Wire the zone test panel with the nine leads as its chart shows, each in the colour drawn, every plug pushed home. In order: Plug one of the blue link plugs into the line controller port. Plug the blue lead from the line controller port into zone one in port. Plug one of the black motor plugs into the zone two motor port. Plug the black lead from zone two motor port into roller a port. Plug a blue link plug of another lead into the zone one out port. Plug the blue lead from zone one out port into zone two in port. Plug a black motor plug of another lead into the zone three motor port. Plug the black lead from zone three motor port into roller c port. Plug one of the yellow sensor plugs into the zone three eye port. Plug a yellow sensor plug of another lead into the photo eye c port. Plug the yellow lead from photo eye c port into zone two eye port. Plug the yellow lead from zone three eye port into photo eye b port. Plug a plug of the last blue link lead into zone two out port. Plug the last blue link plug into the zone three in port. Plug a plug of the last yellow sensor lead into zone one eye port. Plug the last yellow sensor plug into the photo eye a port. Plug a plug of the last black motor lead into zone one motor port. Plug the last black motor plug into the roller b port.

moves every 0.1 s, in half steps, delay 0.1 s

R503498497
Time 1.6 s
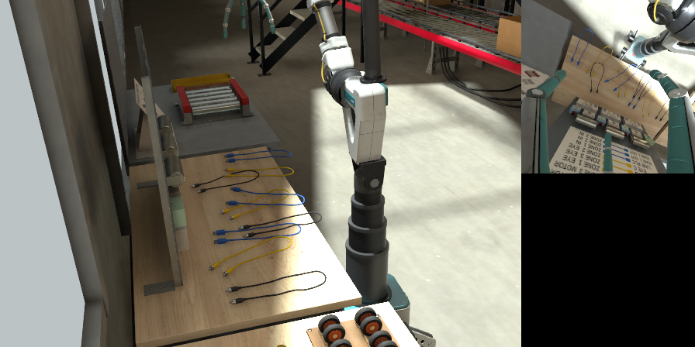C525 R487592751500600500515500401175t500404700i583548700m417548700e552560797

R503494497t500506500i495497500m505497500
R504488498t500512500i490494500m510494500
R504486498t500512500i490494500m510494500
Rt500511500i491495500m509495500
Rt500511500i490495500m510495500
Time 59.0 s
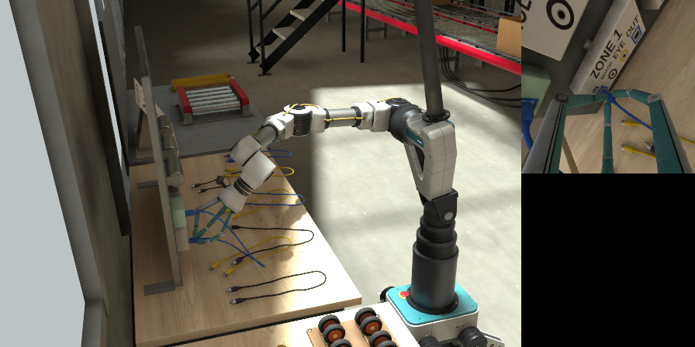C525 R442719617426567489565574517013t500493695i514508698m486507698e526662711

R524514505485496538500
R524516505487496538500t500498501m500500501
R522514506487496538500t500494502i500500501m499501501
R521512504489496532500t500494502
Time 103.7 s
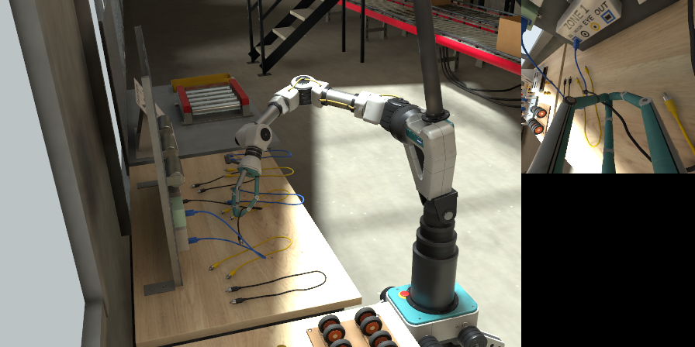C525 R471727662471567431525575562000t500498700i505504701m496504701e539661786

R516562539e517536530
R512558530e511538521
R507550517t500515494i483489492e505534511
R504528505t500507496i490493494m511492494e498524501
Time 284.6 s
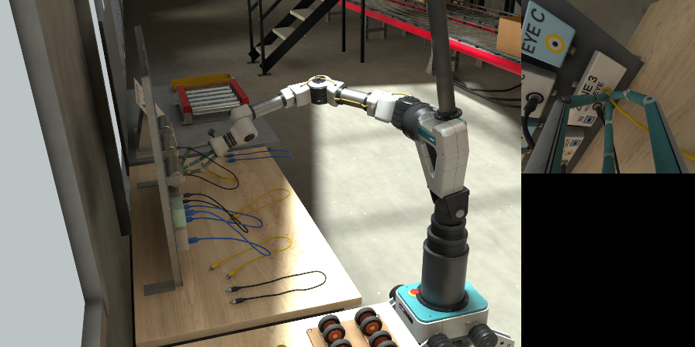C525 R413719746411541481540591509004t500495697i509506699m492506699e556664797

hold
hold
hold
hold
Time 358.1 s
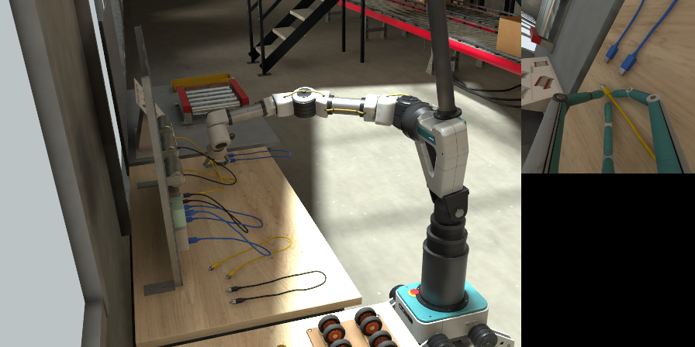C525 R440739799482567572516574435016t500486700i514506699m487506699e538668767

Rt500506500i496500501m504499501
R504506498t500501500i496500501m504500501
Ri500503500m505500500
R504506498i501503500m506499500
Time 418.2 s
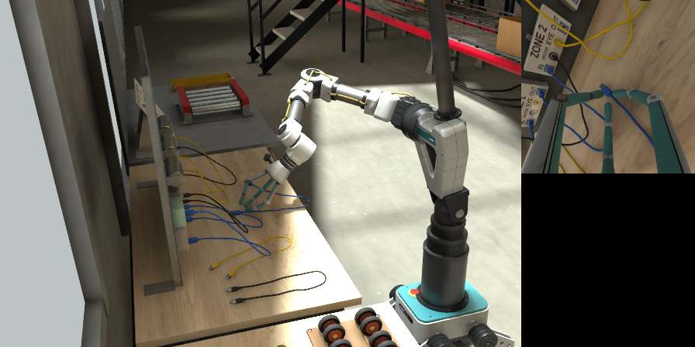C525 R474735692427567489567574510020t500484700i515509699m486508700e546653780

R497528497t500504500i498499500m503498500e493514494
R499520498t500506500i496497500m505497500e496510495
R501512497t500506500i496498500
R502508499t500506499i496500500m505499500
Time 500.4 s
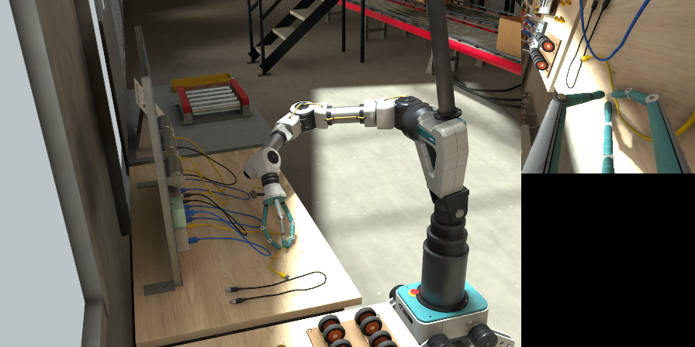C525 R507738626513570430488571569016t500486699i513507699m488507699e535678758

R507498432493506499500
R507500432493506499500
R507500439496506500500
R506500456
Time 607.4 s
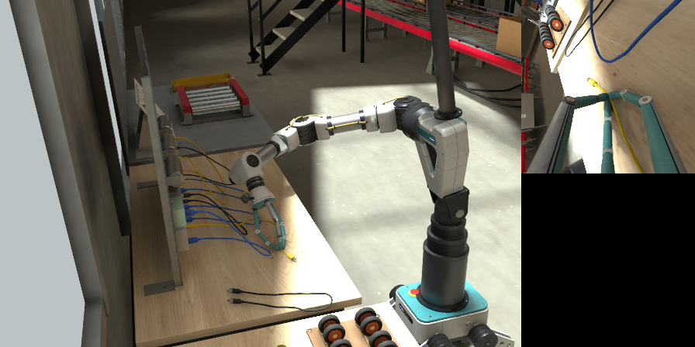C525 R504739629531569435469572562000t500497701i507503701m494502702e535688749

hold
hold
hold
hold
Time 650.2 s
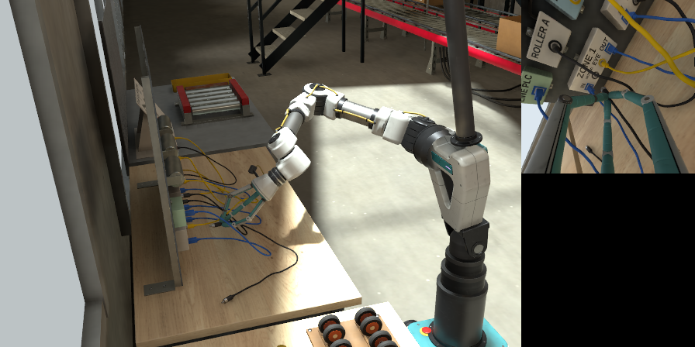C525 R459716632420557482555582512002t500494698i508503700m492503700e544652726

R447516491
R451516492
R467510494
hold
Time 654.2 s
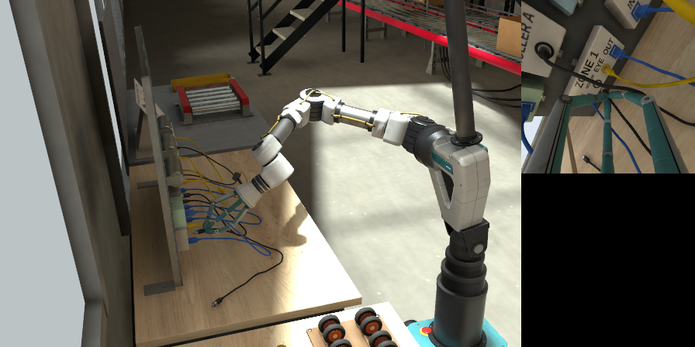C525 R448719630419556482555583512002t500494698i508503700m492503700e542655723

hold
hold
hold
hold
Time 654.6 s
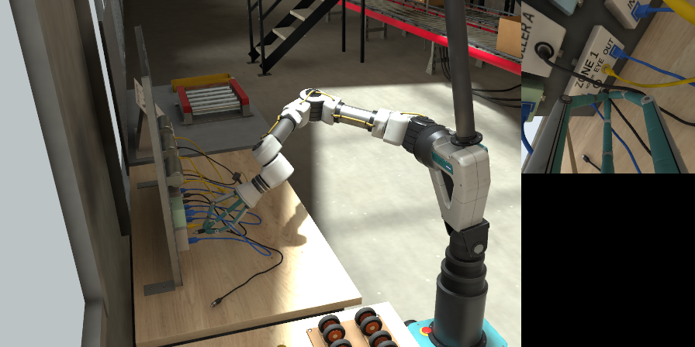C525 R448719630419556482555583512002t500494698i508503700m492503700e542655723

hold
hold
hold
hold
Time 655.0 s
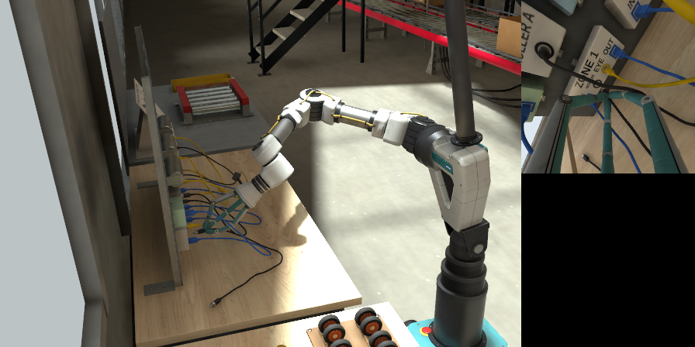C525 R448719630419556482555583512002t500494698i508503700m492503700e542655722

hold
hold
hold
hold
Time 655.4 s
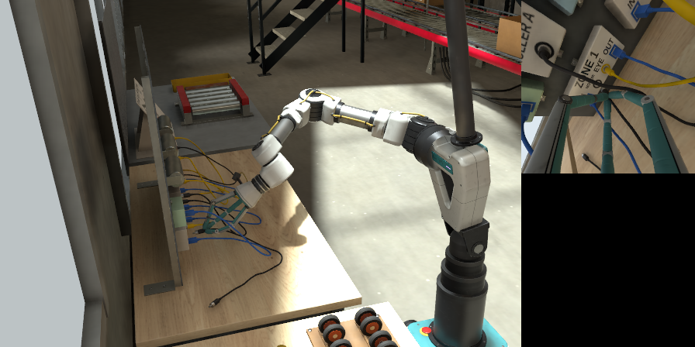C525 R448719630419556482555583512002t500494698i508503700m492503700e542655722

hold
hold
hold
hold
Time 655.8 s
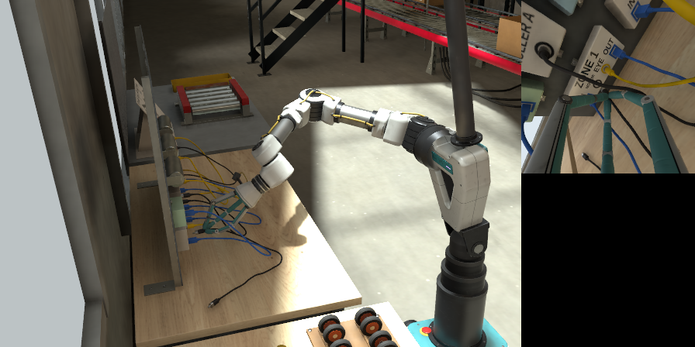C525 R448719630419556482555583512002t500494698i508503700m492503700e542655722

hold
hold
hold
hold
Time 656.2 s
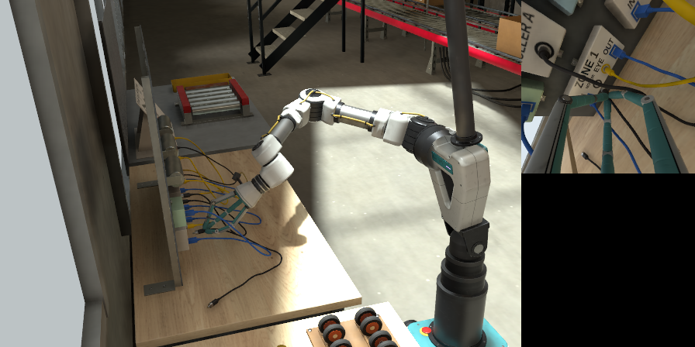C525 R448719630419556482555583512002t500494698i508503700m492503700e542655722

hold
hold
hold
hold
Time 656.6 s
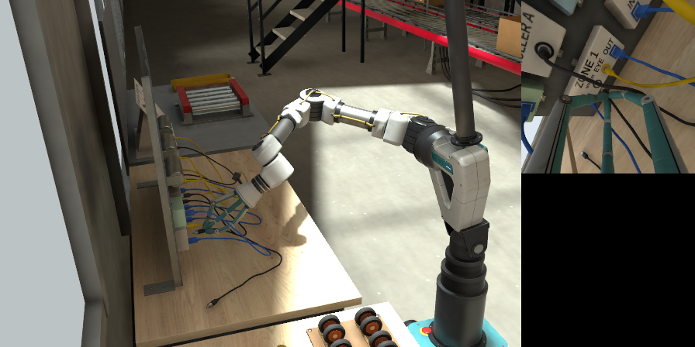C525 R448719630419556482555583512002t500494698i508503700m492503700e542655723

hold
hold
hold
hold
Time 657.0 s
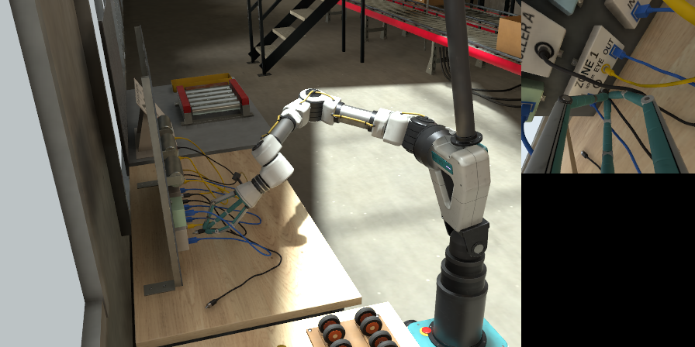C525 R448719630419556482555583512002t500494698i508503700m492503700e542655722

hold
hold
hold
hold
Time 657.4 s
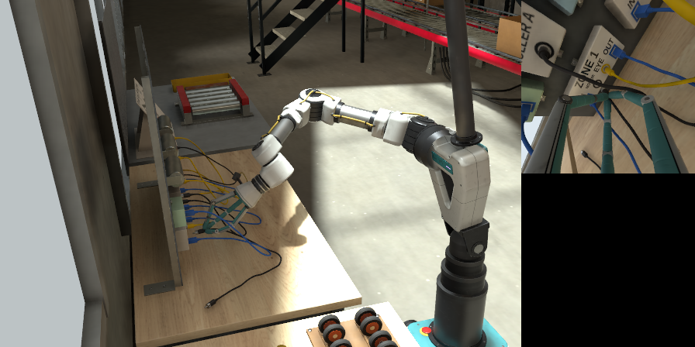C525 R448719630419556482555583512002t500494698i508503700m492503700e542655722

hold
hold
hold
hold
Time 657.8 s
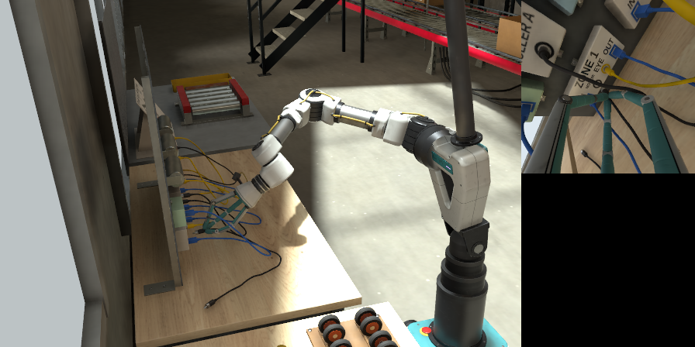C525 R448719630419556482555583512002t500494698i508503700m492503700e542655723

hold
hold
hold
hold
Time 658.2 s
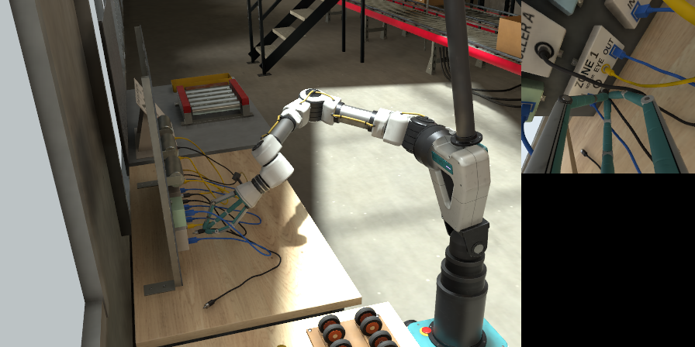C525 R448719630419556482555583512002t500494698i508503700m492503700e542655722

hold
hold
hold
hold
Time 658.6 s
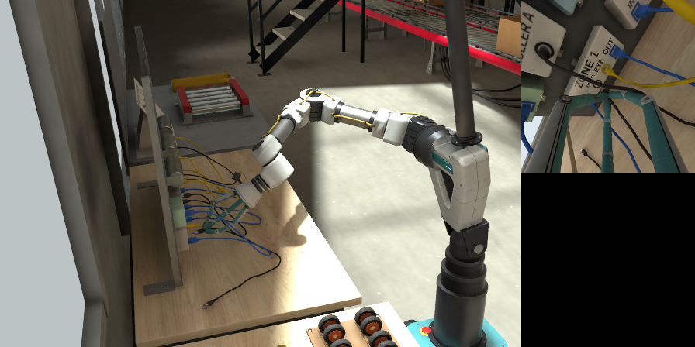C525 R448719630419556482555583512002t500494698i508503700m492503700e542655722

hold
hold
hold
hold
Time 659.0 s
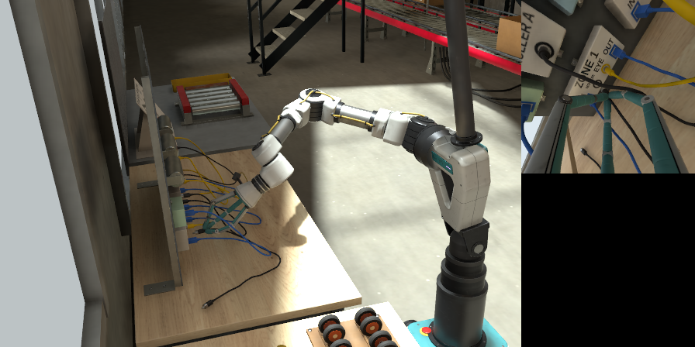C525 R448719630419556482555583512002t500494698i508503700m492503700e542655723

hold
hold
hold
hold
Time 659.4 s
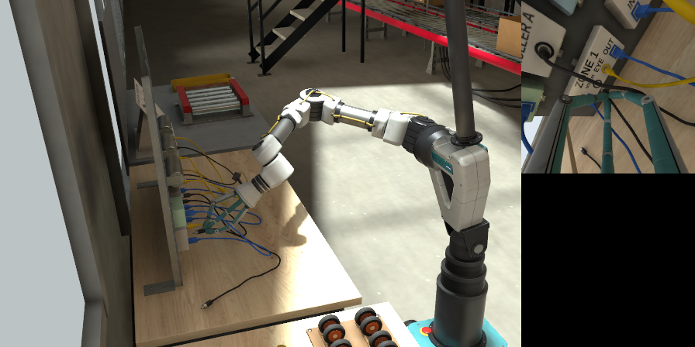C525 R448719630419556482555583512002t500494698i508503700m492503700e542655722

hold
hold
hold
hold
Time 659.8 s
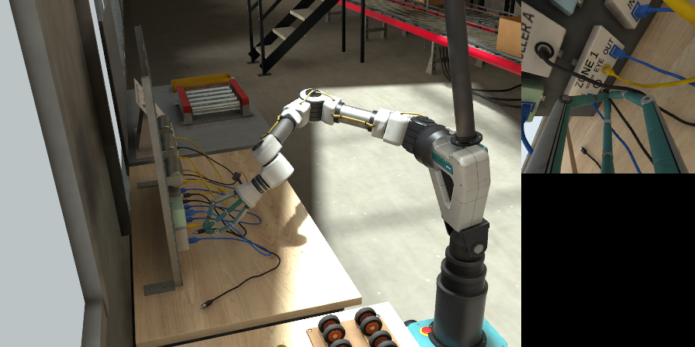C525 R448719630419556482555583512002t500494698i508503700m492503700e542655722

hold
hold
hold
hold
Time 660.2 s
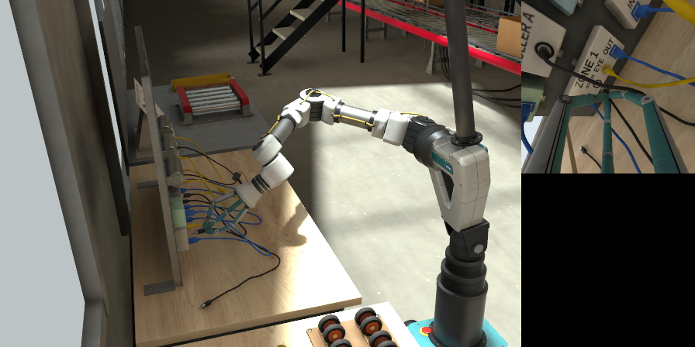C525 R448719630419556482555583512002t500494698i508503700m492503700e542655723

hold
hold
hold
hold
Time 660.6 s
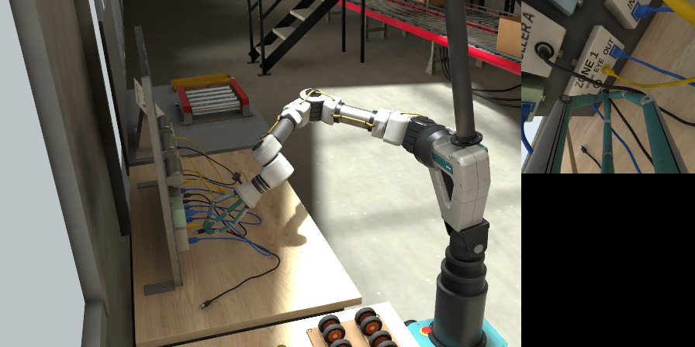C525 R448719630419556482555583512002t500494698i508503700m492503700e542655722

hold
hold
hold
hold
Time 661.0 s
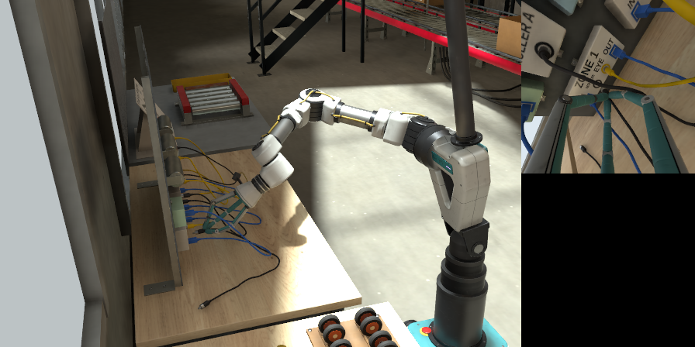C525 R448719630419556482555583512002t500494698i508503700m492503700e542655722

hold
hold
hold
hold
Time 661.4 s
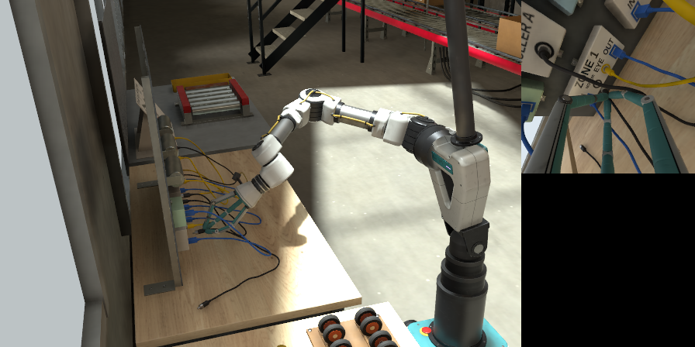C525 R448719630419556482555583512002t500494698i508503700m492503700e542655722

hold
hold
hold
hold
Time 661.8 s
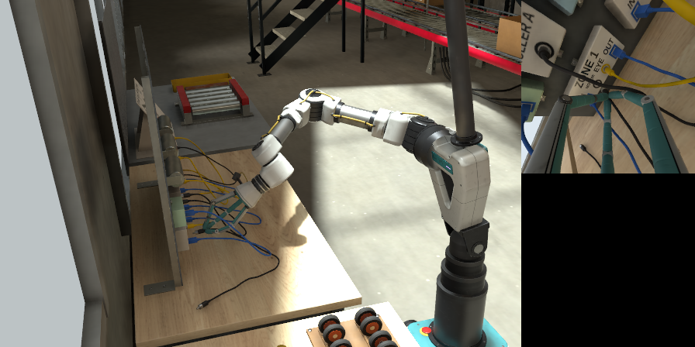C525 R448719630419556482555583512002t500494698i508503700m492503700e542655722

hold
hold
hold
hold
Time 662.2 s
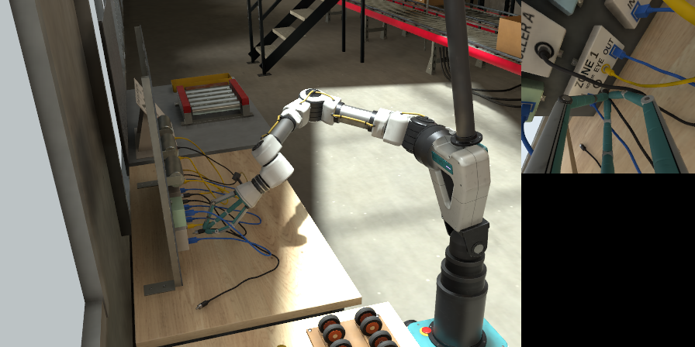C525 R448719630419556482555583512002t500494698i508503700m492503700e542655722

hold
hold
hold
hold
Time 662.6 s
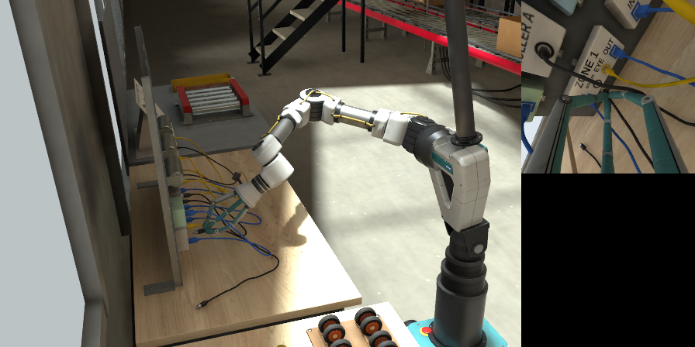C525 R448719630419556482555583512002t500494698i508503700m492503700e542655722

hold
hold
hold
hold
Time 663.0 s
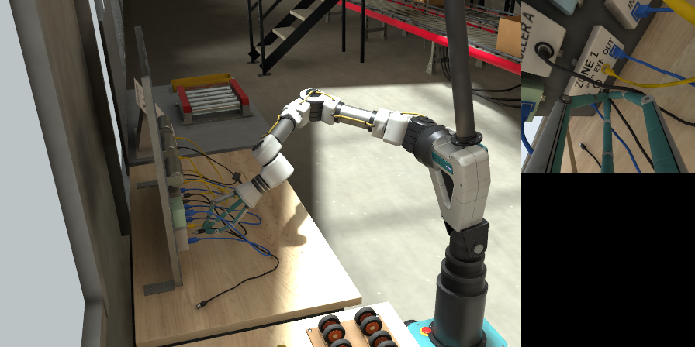C525 R448719630419556482555583512002t500494698i508503700m492503700e542655722

hold
hold
hold
hold
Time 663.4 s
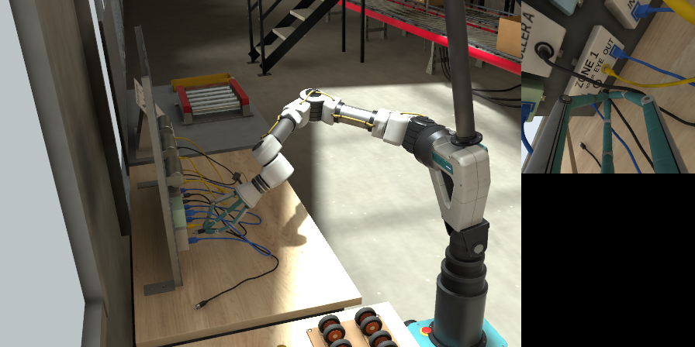C525 R448719630419556482555583512002t500494698i508503700m492503700e542655722

hold
hold
hold
hold
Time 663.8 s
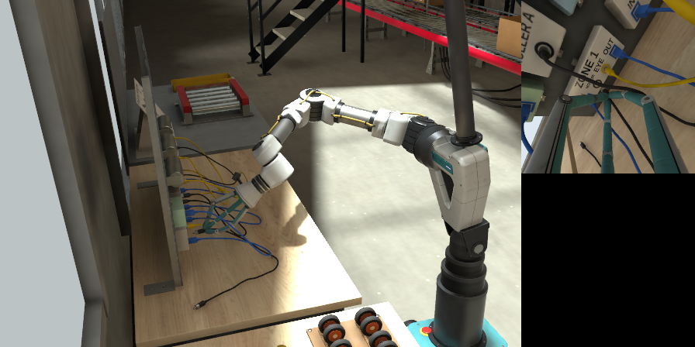C525 R448719630419556482555583512002t500494698i508503700m492503700e542655722

hold
hold
R494494496e498496494
R486490493
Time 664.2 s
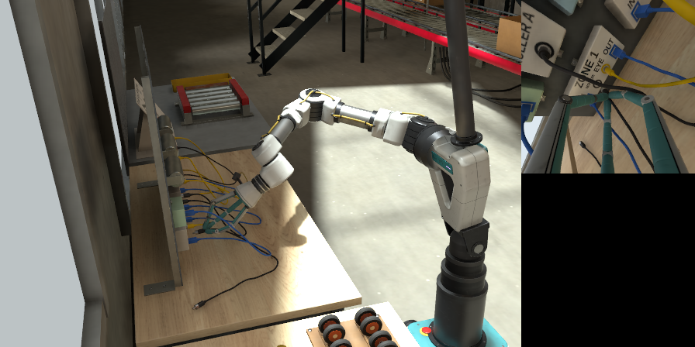C525 R448719630419556482555583512002t500494698i508503700m492503700e541654722

R482488492
R484490492
R485494495
R487496495
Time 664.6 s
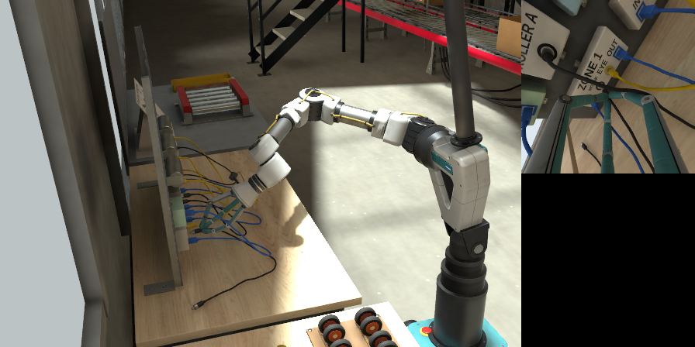C525 R445718629419556482555583512002t500494698i508503700m492503700e541654720

R490500496501498502500
R492502497500500504500
R495506498499500509500
R493508499497500514500t500501500
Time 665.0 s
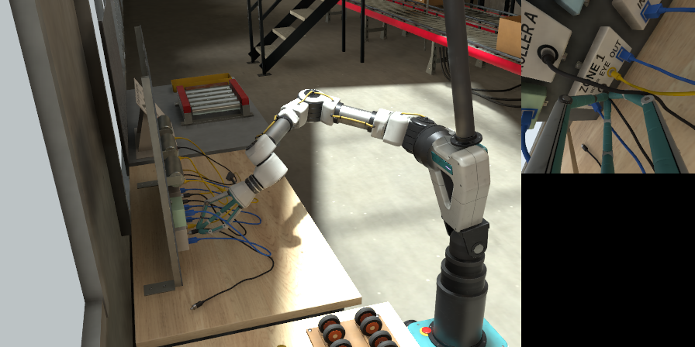C525 R443719629419555482554583512002t500495698i508503700m492503700e540655720

R492508497495500519500
R491508499494500522500
R490506497495500524500
R488504498496500521500m507496497e496526502
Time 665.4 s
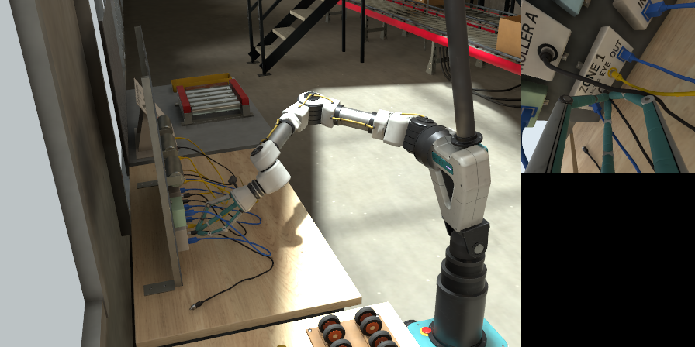C525 R442720629414546480545589510001t500497697i507504700m492504700e540659721

R491502499498500516500e497516499
hold
hold
hold
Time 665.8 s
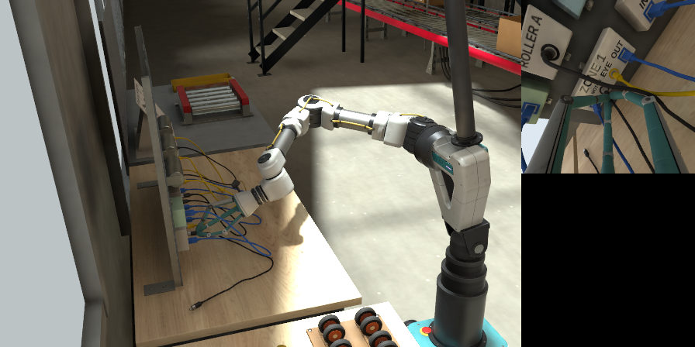C525 R442720629410539479538592509001t500498697i508505700m491504700e540660721

hold
hold
hold
hold
hold
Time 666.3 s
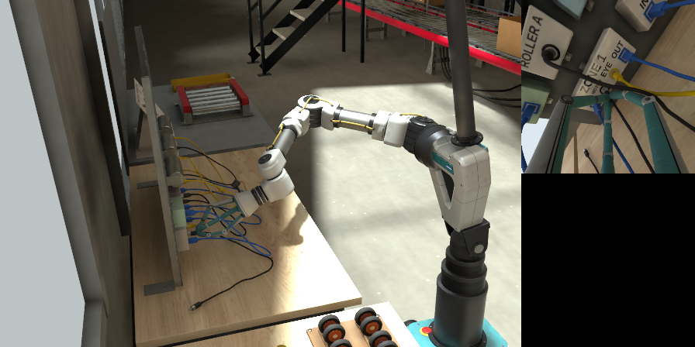C525 R442720629410539479538592509001t500498697i508505700m491504700e540660721

R492496497t500501500i489493496m512493496
R490496496t500503499i486492494m514492494
R487496495m515492494
R482496494
R481494495
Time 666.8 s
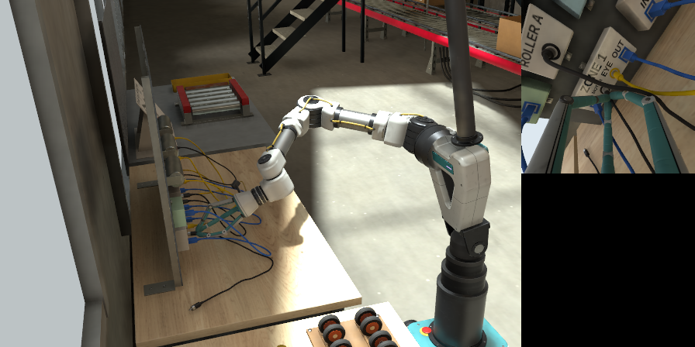C525 R441720628410539479539592509001t500499696i508505700m491505699e539660720

R477494496
hold
Rt500500501i488491496m513492496
Rt500499501i489492496m512493496
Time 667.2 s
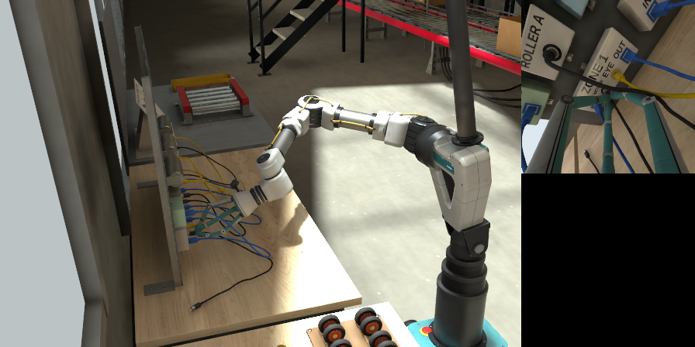C525 R440719628410540479539592509001t500500696i508506700m491505700e539660720

Rt500500501i487491495m513492495
Rt500501500i486490494m515491494
hold
hold
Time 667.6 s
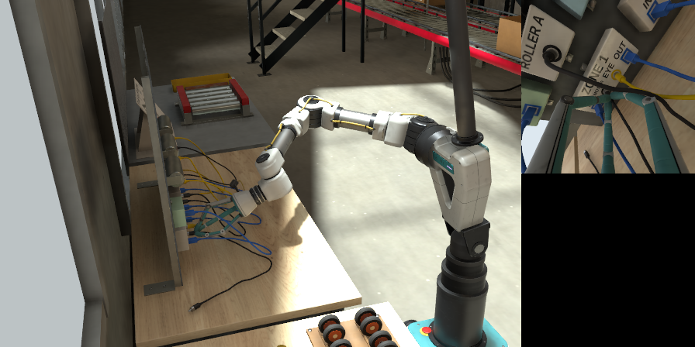C525 R440719628410539479538592509001t500500696i508506700m491505700e539660720

hold
hold
hold
hold
hold
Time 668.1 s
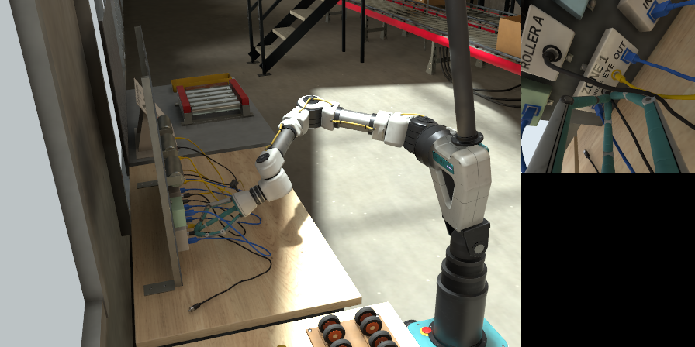C525 R440719628410539479538592509001t500500696i508506700m491505700e539660720

hold
hold
hold
hold
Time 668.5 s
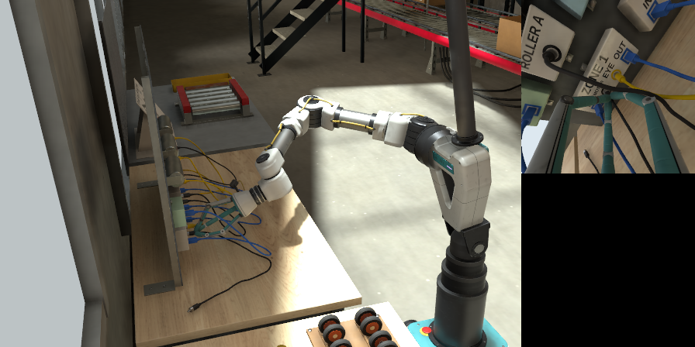C525 R440719628410539479538592509001t500500696i508506700m491505700e539660720

hold
hold
hold
hold
hold
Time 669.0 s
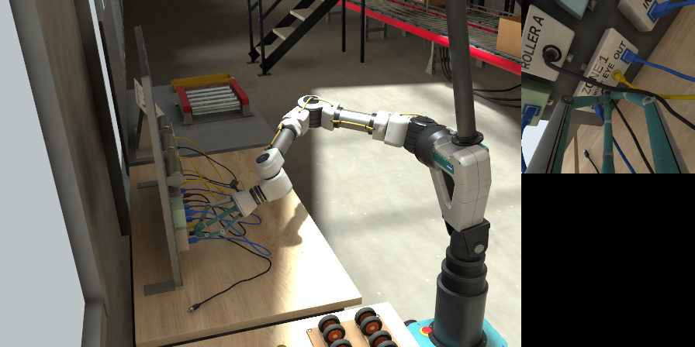C525 R440719628410539479538592509001t500500696i508506700m491505700e539660720

R492498497
R501496497t500499500i489492495m512493495
R508496499t500491502i497497498m503498498
R515492500t500485503i506503499m495503499
R527484502t500484503i507505500m492506500
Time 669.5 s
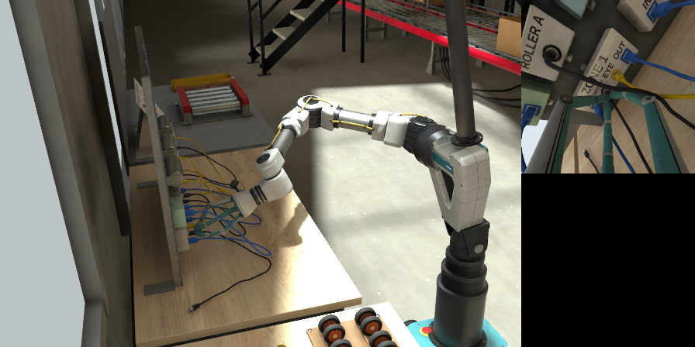C525 R441719628410539480538592509004t500494697i509504699m492504699e540660721

R539476506i508506501m492506501
R551470509501500497500i504503501m496503501e515478522
R562468509501500493500i501501500
R580464511503500486500
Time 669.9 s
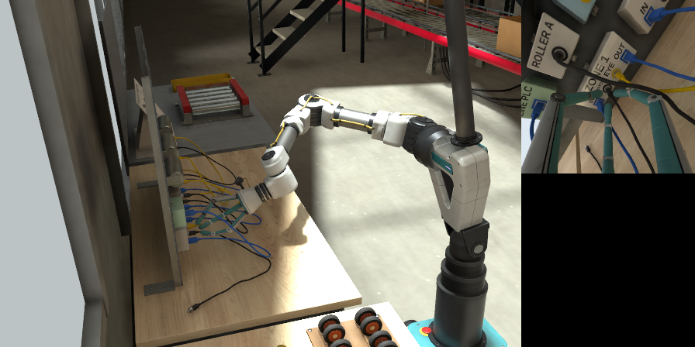C525 R446716629410539480538592509025t500481699i517510700m484510699e542657724

R595466511505500481500
R607464508506500478500e527460528
R612466499506498478500e524460522
R618468486505496481500e519462516
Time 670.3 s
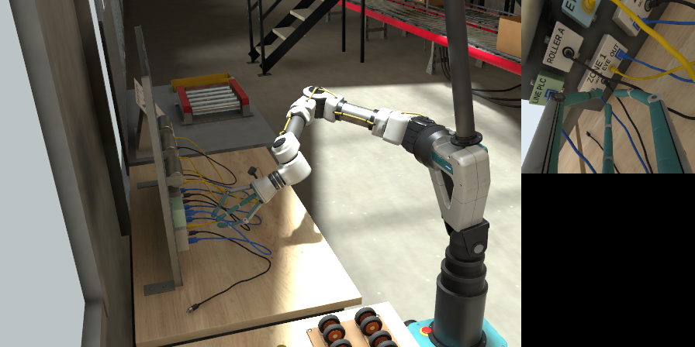C525 R462711631415549481548587511025t500481699i516510699m484510700e546651729

R619472475504494483500e513468505
R620476462505494485500e502472488
R615480449504494488500e492470471
R600486429504492488500e481470449
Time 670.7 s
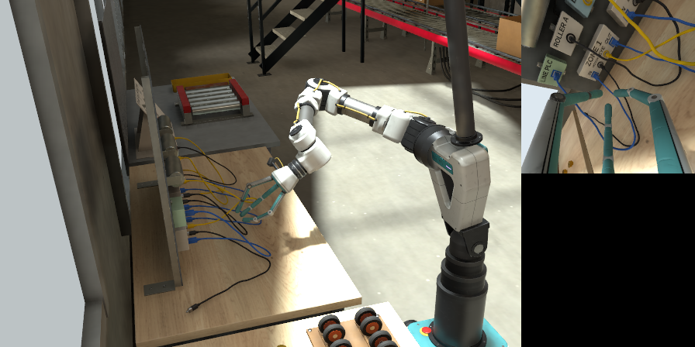C525 R482707627420557479555582515025t500481699i516510699m484510700e547645728

R577494408504490488500e470474428
R546504390504488490500e462484412
R517510378503486492500e460498402
R498516373503486492500e460506402
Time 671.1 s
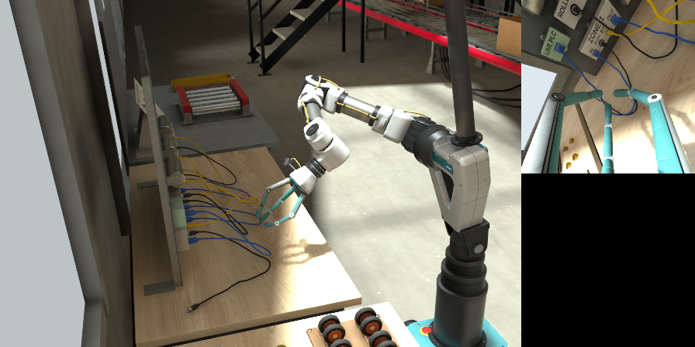C525 R494707612425562476559578519025t500481699i516510699m484510700e541641713

R485520374501484493500e466514406
R472522380502484495500e470520411
R465524387500484496500e475524422
R453532407501482497500e478536440
